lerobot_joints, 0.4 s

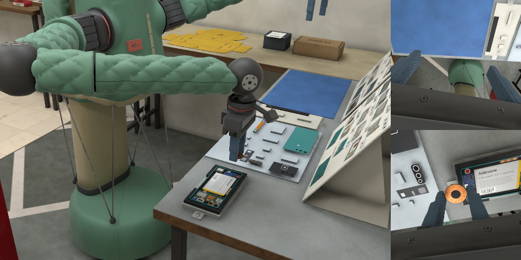R joints 103 54 -102 104 -83 87 39, 774 -309 69, 0 0 -100, 18 -98 0, 35. L joints 119 56 -95 107 -69 104 -128, 694 316 317, 0 0 -100, 0 -100 0, 110. Torso joints 489. Camera 1211 -1103 600, -52 72 -46, 80 60 3
{"right_j1.pos": 102.7, "right_j2.pos": 54.3, "right_j3.pos": -101.7, "right_j4.pos": 103.9, "right_j5.pos": -83.3, "right_j6.pos": 86.6, "right_j7.pos": 38.6, "right_grip.pos": 32, "left_j1.pos": 119.1, "left_j2.pos": 56.5, "left_j3.pos": -94.6, "left_j4.pos": 106.5, "left_j5.pos": -69.0, "left_j6.pos": 103.9, "left_j7.pos": -128.0, "left_grip.pos": 100, "t1.pos": 488.9}

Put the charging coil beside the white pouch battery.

{"right_j1.pos": 102.1, "right_j2.pos": 59.9, "right_j3.pos": -103.2, "right_j4.pos": 103.0, "right_j5.pos": -84.9, "right_j6.pos": 85.9, "right_j7.pos": 32.2, "right_grip.pos": 30, "left_j1.pos": 119.1, "left_j2.pos": 56.5, "left_j3.pos": -94.6, "left_j4.pos": 106.5, "left_j5.pos": -69.1, "left_j6.pos": 103.9, "left_j7.pos": -128.1, "left_grip.pos": 100, "t1.pos": 489.4}
